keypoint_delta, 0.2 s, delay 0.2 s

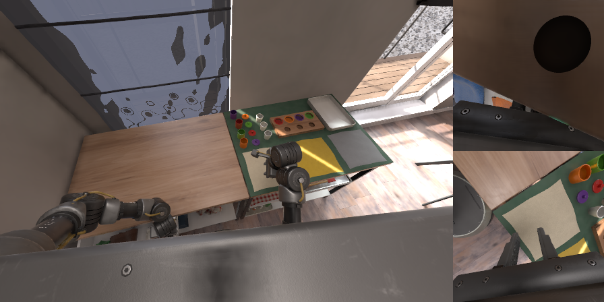R 177 641 319, -6 97 24, 9 -23 97, 34. L -320 914 86, -33 94 -8, 92 34 22, 9. Base. Head -6 57. Camera 1533, 0 84 54, 100 0 0

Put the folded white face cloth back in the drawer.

R500500500500500500500500500 L494498499528506506499502499
